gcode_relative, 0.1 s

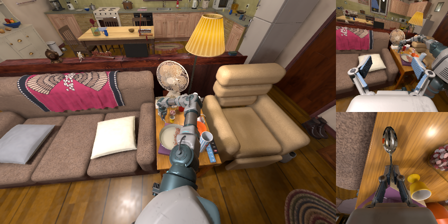R 306 -681 34, -1 1 -100, -64 -77 -1, 7. L 476 193 531, 6 -100 -7, -98 -7 17, 96. Base. Head -72 50. Camera 62 -76 915, 19 -61 -77, -95 -31 0

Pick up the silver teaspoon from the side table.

T1 G91 G1 X0.4 Y1.1 Z-0.5 A0.1 B0.1 C-7.2 S7.3
